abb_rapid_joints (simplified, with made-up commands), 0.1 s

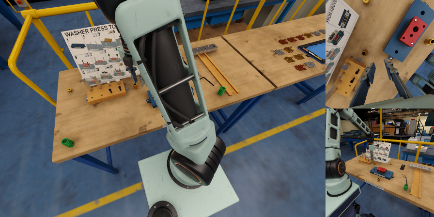R joints -34 24 -32 107 15 53 39, 482 63 127, 0 -1 -100, -69 -72 1, 34. Torso joints 383. Base. Camera -15 111 625, 50 -18 -85, -34 -94 0
MoveAbsJ [-33.8,24.3,-31.5,107.3,15.2,52.8,39.1], v10, fine, tool0;
g_MoveTo 33.6;
Set_torso [382.6];
Set_base [0.0,0.0,0.0];

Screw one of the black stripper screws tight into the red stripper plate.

MoveAbsJ [-34.0,27.0,-26.1,102.0,14.3,54.2,29.8], v300, fine, tool0;
